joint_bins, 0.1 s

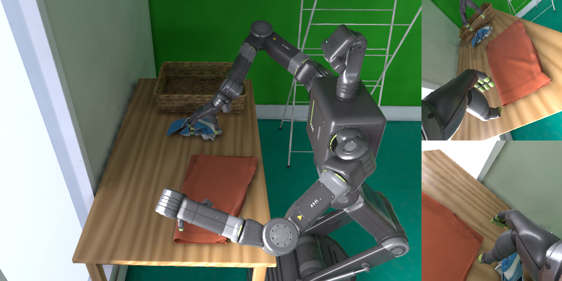R joints 120 45 -124 120 -121 60 -93, 481 -173 185, 0 0 -100, 100 -1 0, 85, tips 15 -3 124, 21 97 125, 4 97 125, -13 98 122, -28 97 106. L joints 66 40 -48 67 96 -88 -69, 544 247 135, 0 -1 -100, -3 100 -1, 55, tips 15 -12 124, 21 -82 125, 4 -82 125, -12 -83 122, -28 -85 109. Torso joints 270. Base. Camera 435 1017 1080, 1 -78 -62, -100 -2 0

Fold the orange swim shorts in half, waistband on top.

128 128 128 128 128 128 128 227 128 128 128 128 128 128 128 128 128 128 128 128 128 128 128 128 128 128 128 128 128 128 147 128 128 128 128 128 128 128 128 128 128 128 128 128 128 128 128 128 128 128
